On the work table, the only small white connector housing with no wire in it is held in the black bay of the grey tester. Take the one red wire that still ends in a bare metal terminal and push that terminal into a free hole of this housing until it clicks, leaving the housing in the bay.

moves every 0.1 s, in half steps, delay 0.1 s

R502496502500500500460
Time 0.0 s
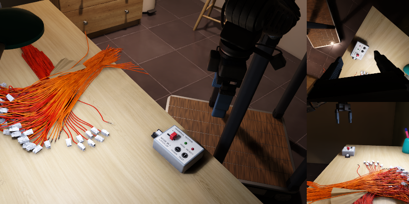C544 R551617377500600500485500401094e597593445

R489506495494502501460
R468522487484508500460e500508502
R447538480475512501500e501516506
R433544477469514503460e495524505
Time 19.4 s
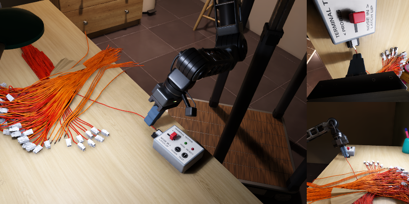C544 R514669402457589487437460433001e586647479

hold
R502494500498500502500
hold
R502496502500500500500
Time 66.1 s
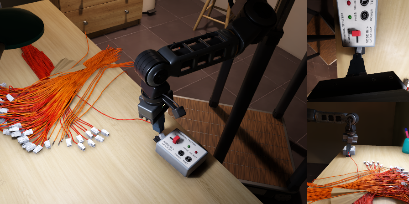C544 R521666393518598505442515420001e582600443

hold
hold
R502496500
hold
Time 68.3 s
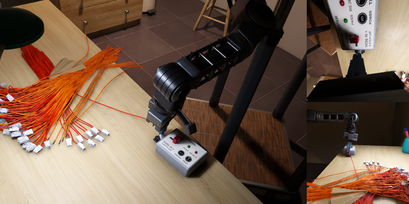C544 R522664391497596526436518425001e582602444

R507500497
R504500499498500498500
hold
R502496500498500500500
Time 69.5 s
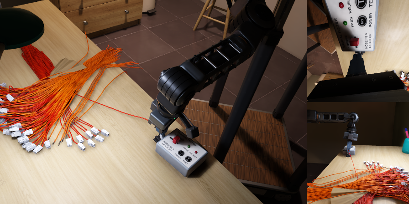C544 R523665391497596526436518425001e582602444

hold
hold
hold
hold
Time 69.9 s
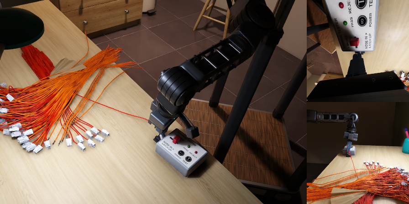C544 R523665391497596526436518425001e582602444

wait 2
R504500501498500500500
R504502499497498497500
R504502499495498497500
R504502499495500497500
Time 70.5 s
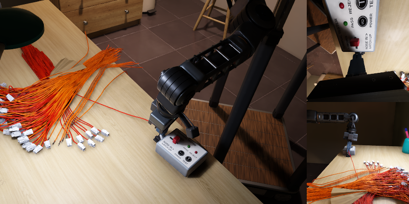C544 R523665391497597525437518424001e583602444

R506502499493500494500
R504502499493500492500
hold
hold
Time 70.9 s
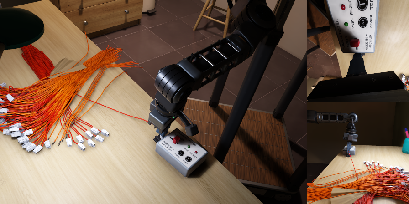C544 R523666390501598521438517424001e583602444

hold
hold
hold
R504500499498500500500
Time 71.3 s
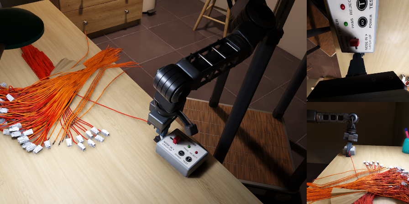C544 R523666390501598521438517424001e583602444

R506502499497500497500
R506502499495500495500
R506508501495500495500
hold
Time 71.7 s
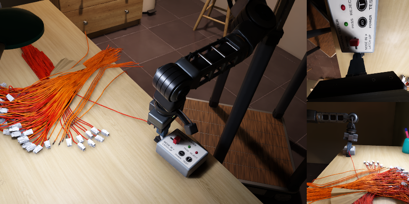C544 R524666390503598519438517423001e583602444

hold
hold
R500500502500500500500
hold
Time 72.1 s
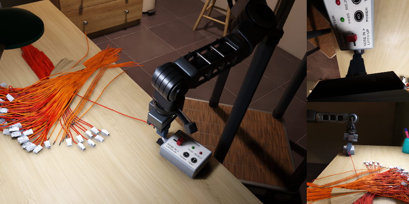C544 R523667390503598518438517423001e583602444

hold
hold
hold
hold
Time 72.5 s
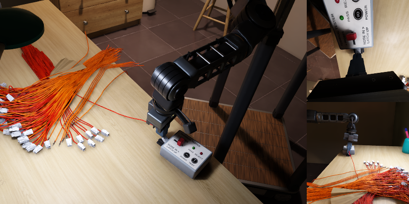C544 R523666390503598518438516423001e583602444

hold
hold
R502496502490494492500
R501496504480490481500
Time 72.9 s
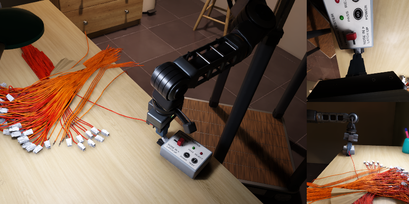C544 R523666390504598517439516423001e583602444

R499496504480494479500
R499494504483498482500
R499494504487500485500
R499494504488500489500
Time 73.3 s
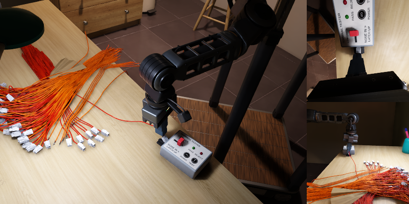C544 R523666391518598504444514418001e582601444

hold
R502496500498500498500
hold
hold
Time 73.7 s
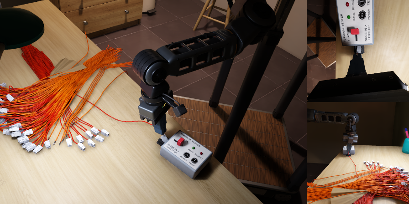C544 R523665391522597500445513418001e581600443

R502500502497496497500
R502502500493492492500
R502504500490494488500
R502504502487498483500
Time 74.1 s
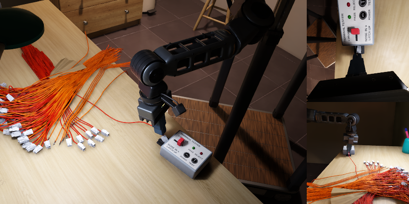C544 R523666391526597498448512415001e580600443

R499504504484500480500
R499504504480500479500
R502504502480500477500e475492494
R500504502480502477500
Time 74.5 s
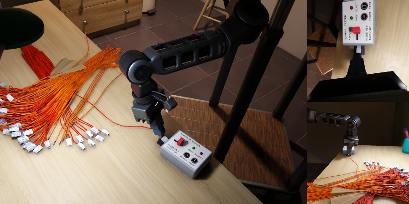C544 R522668391540591487450509414001e575600442

hold
hold
R504496501498500500500
hold
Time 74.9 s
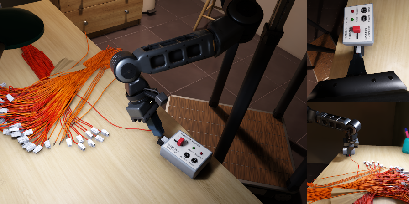C544 R522669391547586480450508414001e573599442

hold
hold
hold
hold
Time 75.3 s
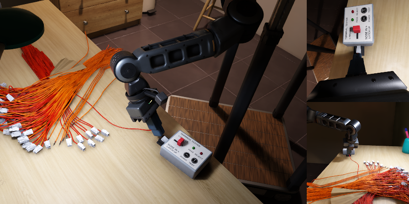C544 R522669391548586480450507414001e573599442

hold
R504496501
hold
hold
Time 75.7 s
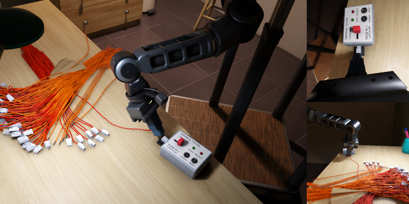C544 R522669391548586480450507414001e573599442

hold
R502498502501500494500
R503500505502500490500
R501502504497500487500
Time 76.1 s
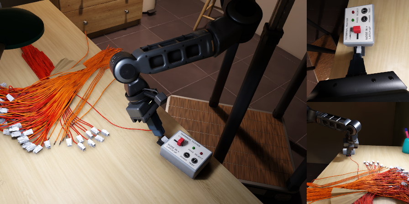C544 R523669391551584481451510414001e571599442

R502502502493500484500
R502502502489500483500
R500502502487500485500
R502502502
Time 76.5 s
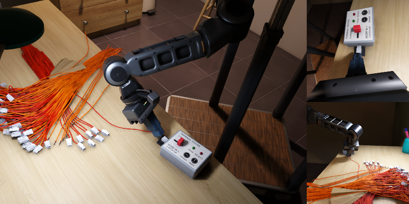C544 R522670392560576475452510413001e565600442

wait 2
R502496500
hold
R500496502
R498496502
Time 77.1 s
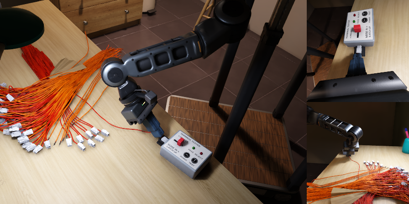C544 R522671392561575474452509413001e565600442

R497496503
R497496503
R497496503
R497496503
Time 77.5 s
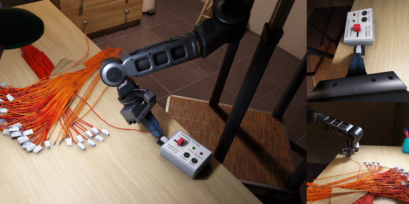C544 R521671392561575474452509413001e564600442

R499496504
hold
hold
R504496501
R504496499
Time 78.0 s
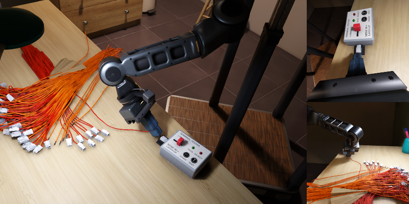C544 R521671392561575474452509413001e564600442

R506494499
R506494499
hold
hold
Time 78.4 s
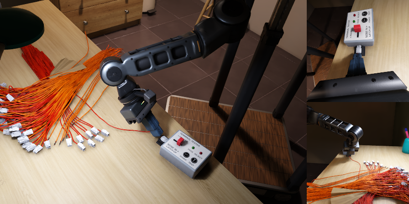C544 R522670392561575474452509413001e565600442

hold
R502498500
R502500500500500500511
hold
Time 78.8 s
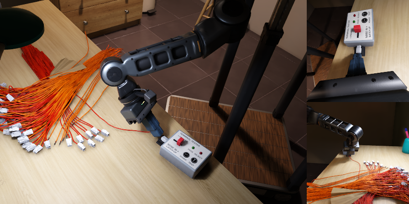C544 R522671392561575475452509413001e565600442

hold
hold
hold
hold
hold
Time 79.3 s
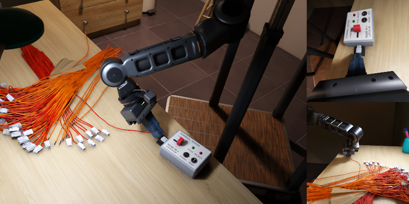C544 R522671392561575475452509413004e564600442

hold
hold
hold
R500492502500500500510
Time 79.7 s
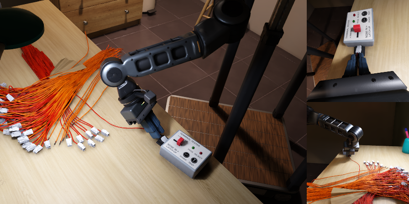C544 R522671392561575475452509413012e564600442

R497488505500500500518
R492480507e493476492
R492472508e492460488
R490462510e493452486
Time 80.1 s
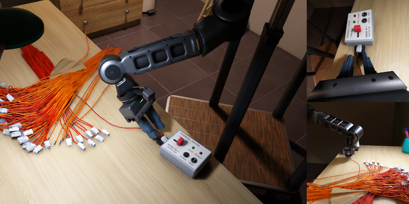C544 R520667393561575474452509413030e564596440

R489458512e491448486
R490456510e492448488
R492458508e490450490
R496468507500500500500e493460492
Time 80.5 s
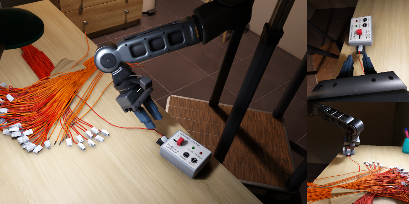C544 R518659395561575474452509413030e562585438

R499478506e495472495
R499488504
hold
R502496500
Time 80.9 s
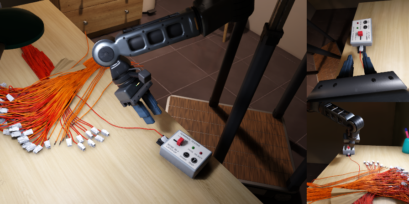C544 R517657395561575474452509413030e561581437

hold
hold
hold
hold
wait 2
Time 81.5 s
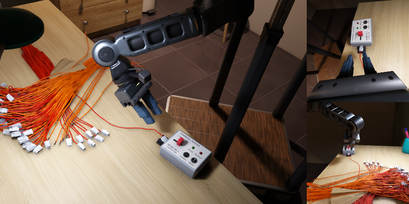C544 R517657395561575474452509413030e561581437

done
